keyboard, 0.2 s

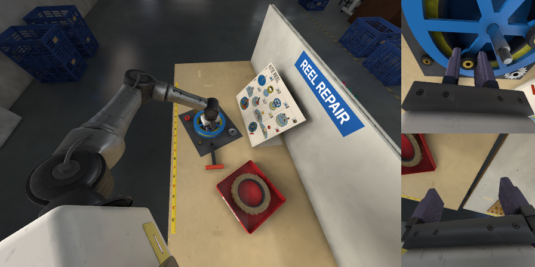R 398 381 -190, 0 100 0, 61 0 -79, 94. L 53 675 429, 0 100 0, 94 0 35, 25. Head 52 60. Camera 742, 0 87 49, 100 0 0

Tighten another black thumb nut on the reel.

L> f1 e23 x24
